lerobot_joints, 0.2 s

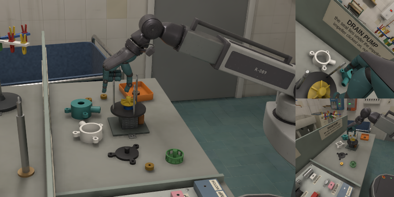R joints -5 111 118 1 -74 -1, 716 77 127, 0 0 -100, 99 10 0, 34, tips 15 11 122, 15 84 123, 7 36 86, -9 31 78, -18 32 70. Torso joints 474. Base. Camera 734 1309 667, -9 -90 -42, -100 8 4
{"j1.pos": -5.0, "j2.pos": 110.8, "j3.pos": 117.9, "j4.pos": 0.8, "j5.pos": -73.6, "j6.pos": -0.8, "grip.pos": 37, "thumb_x.pos": 14.7, "thumb_y.pos": 10.7, "thumb_z.pos": 122.4, "index_x.pos": 15.2, "index_y.pos": 83.9, "index_z.pos": 122.9, "middle_x.pos": 6.6, "middle_y.pos": 35.8, "middle_z.pos": 86.3, "ring_x.pos": -9.1, "ring_y.pos": 31.3, "ring_z.pos": 78.5, "little_x.pos": -18.2, "little_y.pos": 31.6, "little_z.pos": 69.9, "t1.pos": 473.8, "forward.pos": 0.0, "left.pos": 0.0, "turn_left.pos": 0.0}

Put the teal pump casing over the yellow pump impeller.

{"j1.pos": -2.0, "j2.pos": 108.2, "j3.pos": 153.6, "j4.pos": 4.2, "j5.pos": -71.2, "j6.pos": -6.2, "grip.pos": 54, "thumb_x.pos": 14.7, "thumb_y.pos": -1.3, "thumb_z.pos": 122.4, "index_x.pos": 15.2, "index_y.pos": 95.9, "index_z.pos": 120.9, "middle_x.pos": 6.6, "middle_y.pos": 35.6, "middle_z.pos": 86.2, "ring_x.pos": -9.2, "ring_y.pos": 31.2, "ring_z.pos": 78.1, "little_x.pos": -17.8, "little_y.pos": 31.8, "little_z.pos": 70.4, "t1.pos": 473.8, "forward.pos": 0.2, "left.pos": 0.1, "turn_left.pos": 0.0}
